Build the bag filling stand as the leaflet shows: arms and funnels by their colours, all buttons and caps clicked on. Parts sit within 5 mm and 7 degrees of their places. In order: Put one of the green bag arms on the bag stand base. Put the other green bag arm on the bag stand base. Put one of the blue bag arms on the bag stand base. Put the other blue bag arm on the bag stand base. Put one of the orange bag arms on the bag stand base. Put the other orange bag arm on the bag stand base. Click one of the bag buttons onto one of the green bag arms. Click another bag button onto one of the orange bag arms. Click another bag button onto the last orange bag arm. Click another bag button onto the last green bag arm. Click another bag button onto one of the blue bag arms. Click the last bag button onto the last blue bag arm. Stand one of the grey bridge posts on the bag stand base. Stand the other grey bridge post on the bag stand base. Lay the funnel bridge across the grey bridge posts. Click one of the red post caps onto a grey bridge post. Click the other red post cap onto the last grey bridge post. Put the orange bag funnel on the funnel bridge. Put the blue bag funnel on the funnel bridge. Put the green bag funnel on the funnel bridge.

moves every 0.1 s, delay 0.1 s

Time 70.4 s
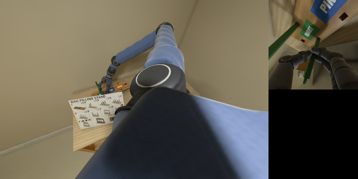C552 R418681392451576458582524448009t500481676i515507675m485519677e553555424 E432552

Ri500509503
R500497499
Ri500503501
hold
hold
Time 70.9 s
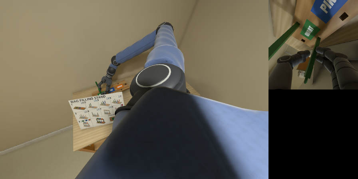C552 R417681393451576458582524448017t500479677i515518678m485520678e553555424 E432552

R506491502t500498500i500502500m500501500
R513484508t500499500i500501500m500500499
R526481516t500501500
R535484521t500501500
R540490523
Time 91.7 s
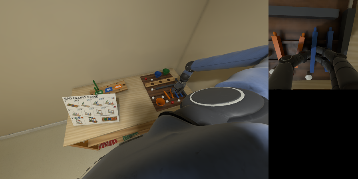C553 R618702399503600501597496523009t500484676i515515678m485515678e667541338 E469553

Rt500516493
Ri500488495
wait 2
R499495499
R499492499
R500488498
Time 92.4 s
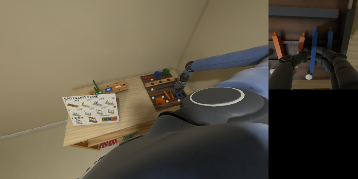C553 R618701399503600501597496523008t500484676i515515677m485515678e668541338 E469553

R500486498
R499487499
R499490499
R499494499
hold
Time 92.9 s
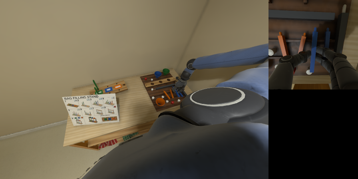C553 R618696399503600501597496523008t500484676i515515677m485515678e669538336 E469553

hold
hold
R499485499
R496472502500502500500
R482464513499508503500
R468463525498516505500
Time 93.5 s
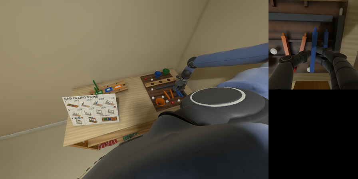C553 R617691399503600501598497522008t500484676i515515677m485515678e669536334 E469553

R460467532496526508500
R459472534494534510500
R458477531491537511500
R457479528490538511500
R453482524488538510500
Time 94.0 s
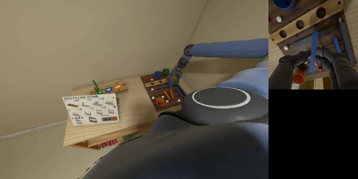C553 R595674416485599494593512465008t500484676i515515677m485515678e665543342 E469553

R451484521487537509500
R449488518485536509500
R448490517483536508500
R447492514482535508500
R446494513480534507500e480515523
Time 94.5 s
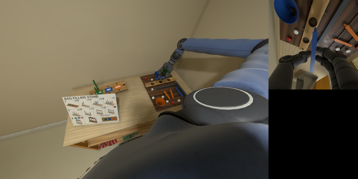C553 R571668427464592487553508416008t500484676i515515677m485515678e658551352 E469553

R447495511479533506500e479515524
R444494511477534506500
R445498507475532506500
R446498507474531505500
R446499507473529505500
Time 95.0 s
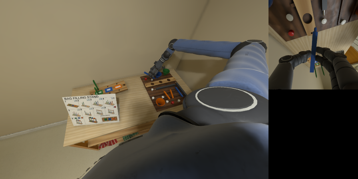C553 R538666434442579479491468406008t500484676i515515677m485515678e646563365 E469553

R445499506471528504500
R444500505469527504500
R444500504469526503500
R445500503468524503500
R445500503467523502500
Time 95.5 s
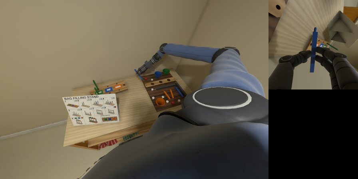C553 R511666437427563474458428445008t500484676i515515677m485515678e635575372 E469553

R445501502465521502500
R445501500464519502500e468538508
R444501499464518501500
R443500498463516501500
R444501496462514501500
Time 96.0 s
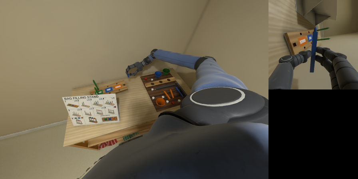C553 R478666439414540469453415524008t500484676i515515677m485515678e615599378 E469553

R445502494462513500500
R445502490461511500500
R445502486461509500500
R446503481461507500500
R448504477462505500500
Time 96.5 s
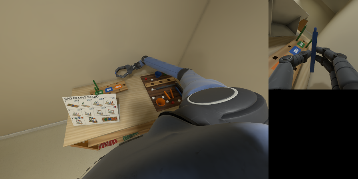C553 R452667436407518467462450578008t500484676i515515677m485515678e597619376 E469553

R447509473466503500500
R450514474474502501500e458535485
R464521481485501501500
R482525490495501500500
R494520496
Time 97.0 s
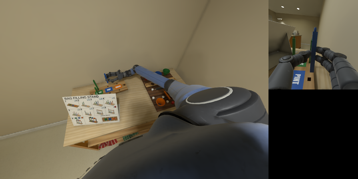C553 R426674425406499467467497594008t500484676i515515677m485515678e577639368 E469553

R499513498
R501506499t500515494i500487495
R500502498
R499500498
hold
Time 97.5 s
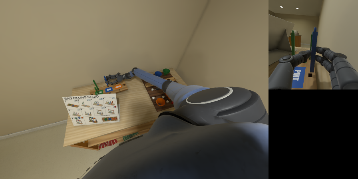C553 R425681424405500467467498594008t500484676i515515677m485515678e573640368 E469553

hold
hold
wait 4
R500500498
R500502497
R499503497499501499500
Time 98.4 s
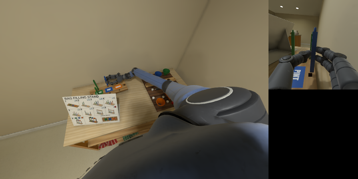C553 R425682424405500467467498594008t500484676i515515677m485515678e573640368 E469553

R499504497
R499504496
R500504497500501499500
R500504498
R500504498
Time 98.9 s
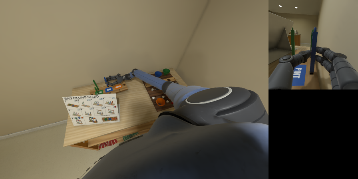C553 R425685423405501469469499595008t500484676i515515677m485515678e573642366 E469553

R499504498
R499504498
R500503498
R500503499
R500504499
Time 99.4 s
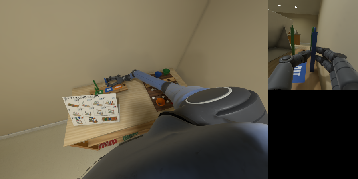C553 R425688423405501469469499595008t500484676i515515677m485515678e573642366 E469553

R500504498
R500503498
R500503499
R499503499
R499504499
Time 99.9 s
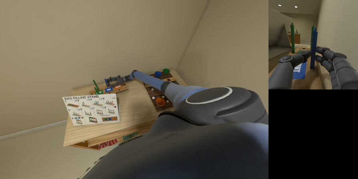C553 R425691423405501469469499595008t500484676i515515677m485515678e571642366 E469553

R500503498
R500498498
hold
hold
hold
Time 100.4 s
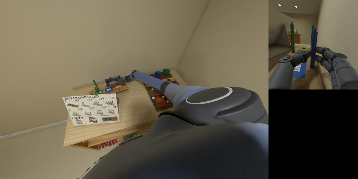C553 R425691423405501469469499595008t500484676i515515677m485514678e571642366 E469553

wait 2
Rt500514495i500488495m500488496
Rt500506498i500495498m500495498
R501498499t500499500i500501500m500501500
Rt500498500i500502500m500502500
Rt500497500i500503500m500503500
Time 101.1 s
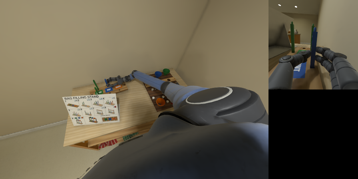C553 R425691423405501469469499595010t500483677i515516678m485515678e571642366 E469553

R499498498
hold
Rm500502500
hold
Rt500499500
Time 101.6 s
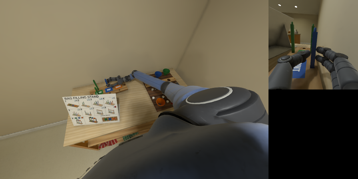C553 R425691423405501469469499595016t500480677i515519678m485518678e571642366 E469553

Ri500501500
hold
hold
hold
R502498499t500499500i500501500m500501500
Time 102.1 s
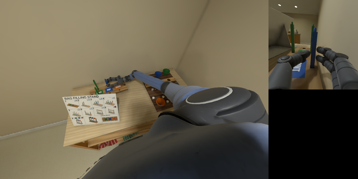C553 R425691423405501469469499595018t500479677i515519678m485520678e571642366 E469553

R511498502
R524497503501500500500t500501500i500500501m500499500
R539493494508500500500t500501500m500499500
R549488482516499500500i500499500
R552485474526498500500
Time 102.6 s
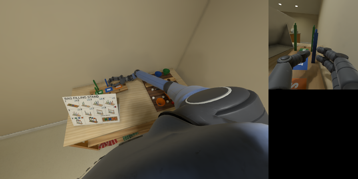C553 R435690423405503469469495595018t500479677i515520679m485520678e580641365 E469553

R548484470534496500500
R545485471538494499500
R544487475538493499500
R546489478538491499500e553452502
R548491480538488499500
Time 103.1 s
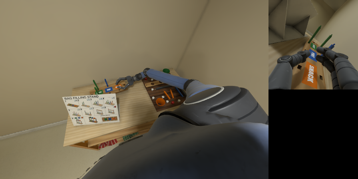C553 R460684410407523470462443573017t500479677i515519678m485519678e615626360 E469553

R549491483537486499500
R549493484536485498500
R549494486535484498500
R550494487535482498500
R550495488534480497500
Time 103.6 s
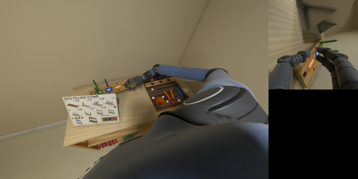C553 R486681401416547472449415510017t500479677i515519678m485519678e639599359 E469553

R550495489533479497500
R550496490531478497500
R551497490531476496500
R550497490530474496500
R550497492529473496500
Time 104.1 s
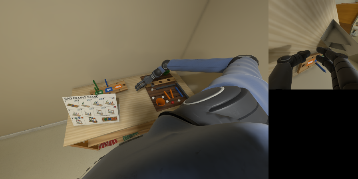C553 R514680396430567476455432442017t500479677i515519678m485519678e653573355 E469553

R550498493527472495500
R550498492526471494500
R549498493524470494500
R550498493523469494500
R550498494521468493500
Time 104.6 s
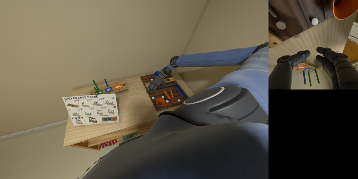C553 R541680393448583482493475403017t500479677i515519678m485519678e661553349 E469553

R551499494520467492500
R551499495519466492500
R550499496517466492500
R550498497516465491500
R550499498514464490500
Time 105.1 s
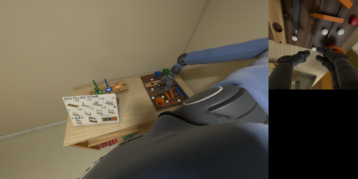C553 R572680391471595489556508418017t500479677i515519678m485519678e665533342 E469553

R550500500512464490500
R549500502510464489500
R550500504509463489500
R550501507507463488500e501491496
R549502510505464487500
